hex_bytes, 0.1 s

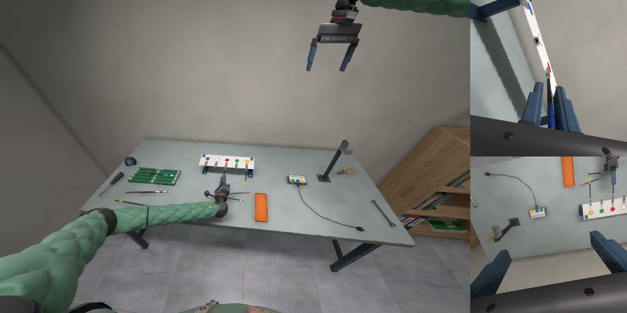R 328 139 637, 0 100 0, -100 0 4, 110. L -76 762 645, 3 -5 100, 51 -86 -6, 16. Camera 880, 0 67 74, 100 0 0

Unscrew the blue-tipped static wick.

8008008008008008000007F58047FE7D3812ACFDA6
